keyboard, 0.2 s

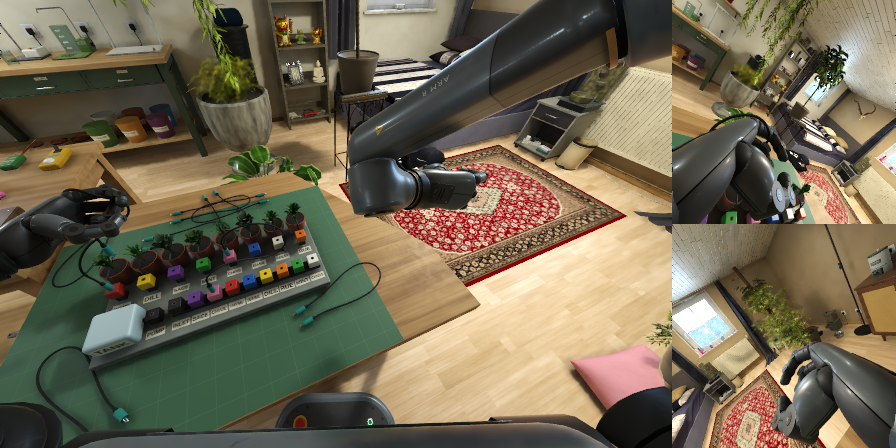R 233 262 378, 41 35 84, 90 1 -44, 5, tips 17 31 107, 25 62 109, 6 44 75, -13 40 66. L -344 260 266, 91 24 34, 35 -2 -94, 5, tips 17 -31 108, 25 -62 109, 6 -44 76, -13 -40 66. Base. Head -1 47. Camera 526, 0 74 68, 100 0 0

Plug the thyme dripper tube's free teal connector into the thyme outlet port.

R> x1 L> a8 r5 w8 k1 q3 l3 x1 index 0 0 1 middle 0 0 -1
